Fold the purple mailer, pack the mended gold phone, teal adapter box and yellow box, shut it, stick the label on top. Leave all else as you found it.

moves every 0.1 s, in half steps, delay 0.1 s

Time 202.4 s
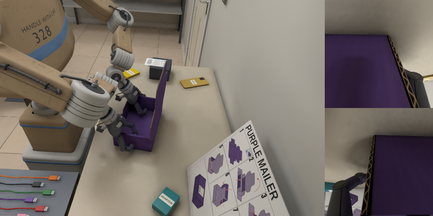C541 R483672391556582492518498598022t500483628i500522630e458588352 L492677446557582502506492600006t500514630i500491628e459594496

R498502492492502500500i500483492
R498508494492500500500t500506497i500482491
R498512492492500500500i500481491
R498514492490500503500t500507496
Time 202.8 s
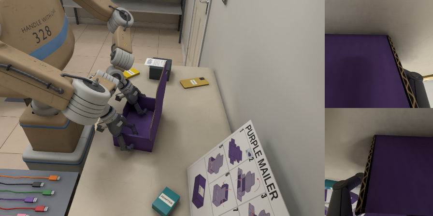C541 R483673391556582488518502598022t500483628i500521629e458589355 L492677446558582503506492600006t500514630i500491628e459594496

R495514491i500481492
Rt500509496i500480492
hold
hold
R495510491t500505498i500489497
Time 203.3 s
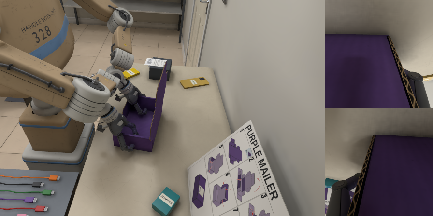C541 R483673391555582486518505598022t500482627i500521628e457589356 L492677446557582503506492600006t500513630i500491628e459594495

R495508491t500499500i500499500
R495506491t500498500i500501500
R496502493t500495501i500503500
R498496494496500499500t500487503i500508504e504490511
R497494499t500486509i500515516e507486515
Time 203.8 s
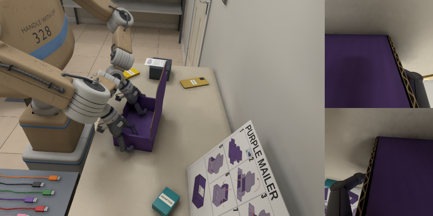C541 R483674390555582485518506598031t500479628i500527628e457589356 L492677446557582503506492600006t500514630i500491627e459594496

R498492501t500485512i500515516e508486512
R498492501i500516513e507488510
R498490501i500511507e507486510
R499494503498500501500t500496502e506486513
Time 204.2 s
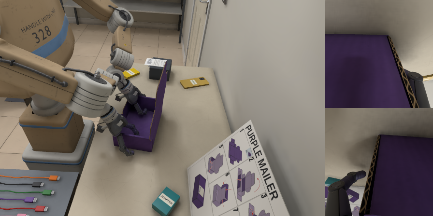C541 R483672389555582484518507598065t500462640i500543646e459587359 L492677446558582503506492600006t500514630i500491628e459594496

R499496503t500498500e504488513
R499494503i500505500e506488513
R499492503i500502499e506488511
R499488503500500500500i500499498e507484508
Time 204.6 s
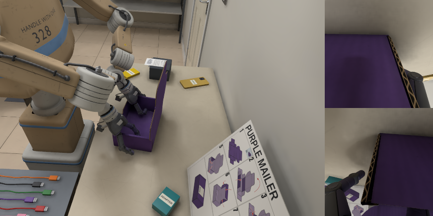C541 R483672390555582484518507598074t500460641i500550648e460584361 L492677446557582503506492600006t500514630i500491627e459594496

R499486503502500499500t500499500i500496497e508482504
R496486501i500493497e509482501
R498486501502500499500i500491498e507482502
R498486501504500499500i500490498e509478501
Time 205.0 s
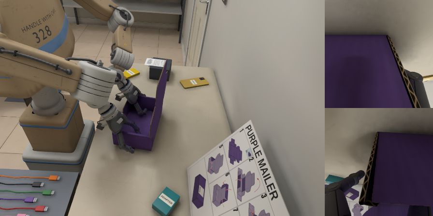C541 R483669390555582485518506598075t500459641i500551645e461581362 L492677446557582502507493600006t500513630i500491628e459594496

R498484501i500489498e508480500
R498484501504500499500i500488498e508480500
R497484499504500499500i500487498e510478497
R497482499506500500500i500486499e507478496
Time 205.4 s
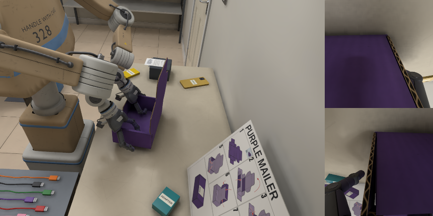C541 R483668391556582486518504598073t500459641i500549644e462577363 L492677446557582500507494600006t500513630i500490628e459593497

R497476499506500500500i500486499e508476491
R499470496508500498500i500485499
R499460496510500497500i500484498
R498452494511500496500i500483498 Lt500496497i500507497
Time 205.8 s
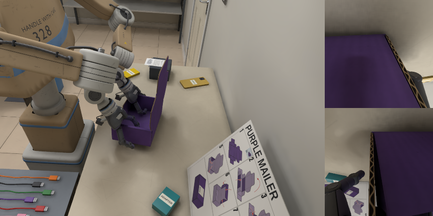C541 R483663392556582490518500598072t500459641i500548644e464573363 L492676445557582499507496600007t500512630i500488629e460593497

R498448494514502498500i500481498
R497450499516500497500i500492499 Li500507497
R499456496518500498500i500499500
R497460490523498501500i500506501 Lt500496499i500506499
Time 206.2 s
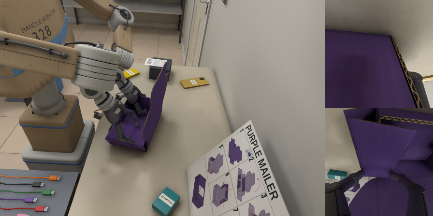C541 R483654391557582498518490598055t500459641i500531642e466567357 L492677446557582501507494600006t500512629i500489628e459593497

R493462483528498502500i500508500
R491468480530498503500i500507499
R489470478535496504500i500505499
R490470476537494505500
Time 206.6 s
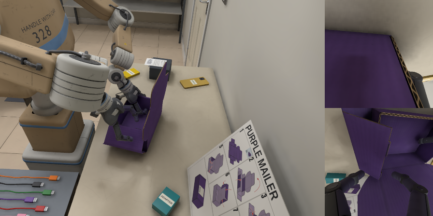C541 R482647388556582514518471594063t500459641i500538642e463563337 L492677446557582501507494600006t500512629i500489629e459593497

R492468473539494503500
R495468470538496501500
R494474460540494500500
R490482449542494499500
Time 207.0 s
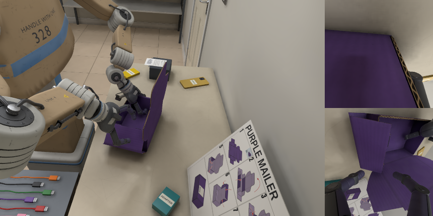C541 R481642382553577536517449584065t500459641i500540641e444565305 L492677446558582501507493600006t500512629i500490629e459593497

R488490428543494497500
R486498421539494496500
R489500445524496497500
hold
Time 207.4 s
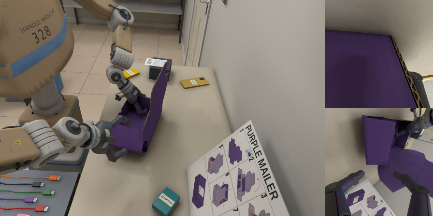C541 R478640368552564557513428568065t500459641i500540641e418565289 L492677446558582501507493600006t500512629i500490629e459593497

hold
R499498503
Rt500495505i500506505
R495490506502502499500t500485505i500518505
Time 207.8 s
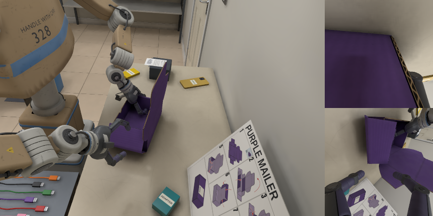C541 R478640367552562559513427567066t500458641i500541642e415565288 L492677446557582501507494600006t500512629i500490629e459593497

R492484513t500486504
R490480516502504499500t500489501
R490480516
R490480514502504499500
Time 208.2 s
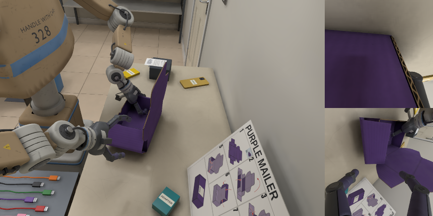C541 R477637369553561558514426566099t500442646i500557647e414564288 L492677446557582501507493600006t500512629i500490629e459593497

R490480516
R488480516502502499500
R490480516501502497500
R492482515503504497500e507496502
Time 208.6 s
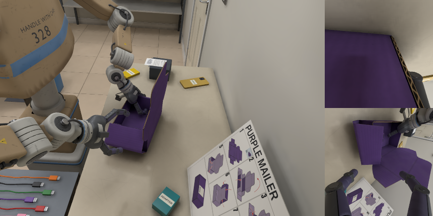C541 R475634372554561558515425564100t500441646i500558647e413564288 L492677446557582501507493600006t500512629i500490629e459593497

R492486515e506496500
R493490513502502499500
R492494513
R492500513502502499500
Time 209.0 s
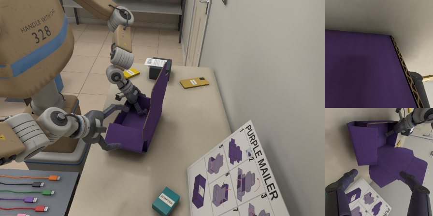C541 R474631374556559558515424563100t500441646i500558646e414564288 L492677446557582501507493600006t500512629i500490629e459593497

R492510513
R493534513502502499500
R497556509
R498570507 Lt500495498
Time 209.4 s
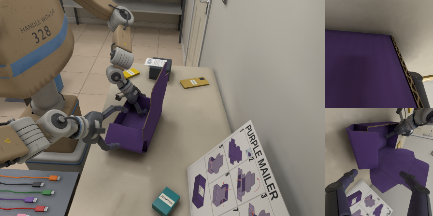C541 R473637377557558558516423562100t500441646i500558646e416567289 L492677446558582501507493600006t500512629i500490629e459593497

R500572508
R500562515
R503550524
R508530539
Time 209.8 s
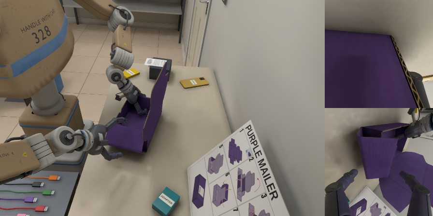C541 R473651379557558558516423562100t500441646i500558646e421576293 L492677446557582501507493600006t500512629i500490629e459593497

R512512551e540528534
R510490553e538516528
R511474549e534506523
R509470549
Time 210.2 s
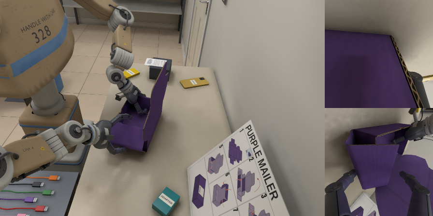C541 R476653388557558558516423562101t500440646i500558646e428582299 L492677446558582501507493600006t500512629i500490629e459593497

R511474549t500501500
R506484534
Rt500503500
hold
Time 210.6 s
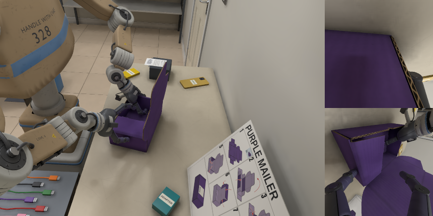C541 R478649396557558558516423562102t500439646i500558646e433583304 L492677446557582501507494600006t500512629i500490629e459593497

hold
R498500501t500501500i500488500
R498504501
R498506501i500488499
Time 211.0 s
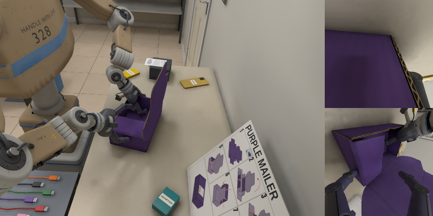C541 R478649396557558558516423562095t500440646i500552647e433583304 L492677446558582501507493600006t500512629i500490629e459593497

R498506501i500488491
R500506500i500487487
R500506500t500505501i500494500
R498506501500502500500t500508501i500498507
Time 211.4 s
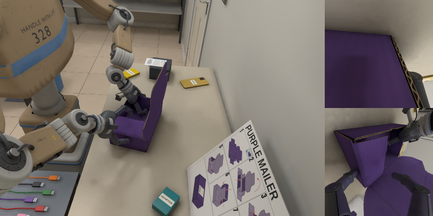C541 R478651395557558558516423562078t500441646i500535637e433584304 L492677446558582501507493600006t500512629i500490629e459593497

R498506501t500512501i500497503
R498504501498500501500i500493495
R499504503i500495494
R499504503496500499500t500506500i500497495
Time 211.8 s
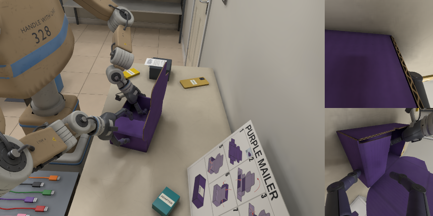C541 R478652394557559557517424563065t500449646i500531640e433585304 L492677446558582501507493600006t500512629i500490629e459593497

R499506503494502500500t500506500i500499496
R501506504494502500500t500505500i500499496
R501508504494502500500t500505500i500499496 Lt500495497i500504499
R501508502492500500500
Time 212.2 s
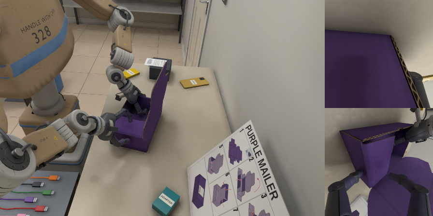C541 R478654394558562554518427566058t500454646i500528634e434585305 L492677446558582501507493600006t500512629i500490629e459593497

R501508504492500500500
R501506504492502500500t500506499i500496496
R501508502492502500500t500505500
R501508502488502502500
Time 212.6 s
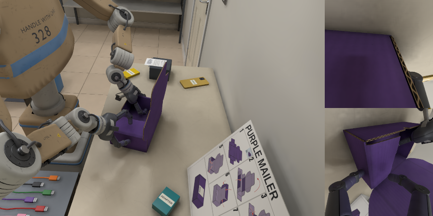C541 R478656394558565549519431570051t500458646i500526630e435586307 L492677446558582501507493600006t500512629i500489629e459593497

R500508506482502502500
R499510511470502505500e548490539
R498512513459502509500
R499510511454502508500
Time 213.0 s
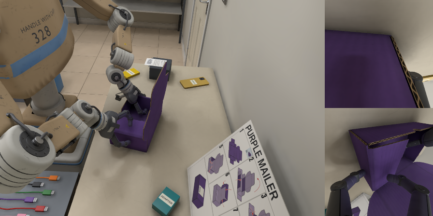C541 R478659395556574538521443580047t500460646i500524629e440586311 L492677446558582501507493600006t500512629i500489629e459593497

R502508506458502505500
R503508501461502504500e537534597
R501512502461504504500e538534622
R499514509460502506500e566476664
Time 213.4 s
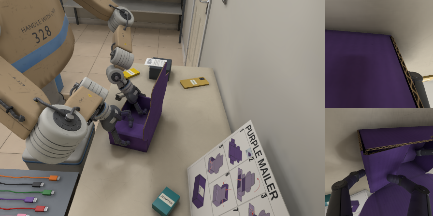C541 R478661395553583515523468592046t500461646i500524628e451588327 L492677446558582501507493600006t500512629i500489629e459593497

R502512506459504504500e574428674
R511502494470506499500t500502499e545436618
Rt500501500
hold
